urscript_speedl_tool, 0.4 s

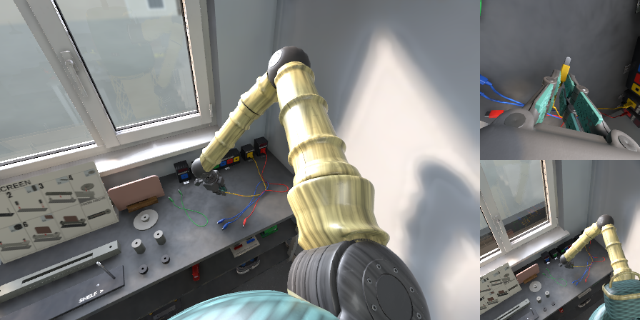R -94 779 661, 26 93 27, 21 -32 92, 11. Camera 846, 0 66 75, 100 0 0

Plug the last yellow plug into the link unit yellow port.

speedl(in_tool([-0.014, 0.084, -0.002, -0.52, -0.35, 0.58]), a=5)
rq_move(254)
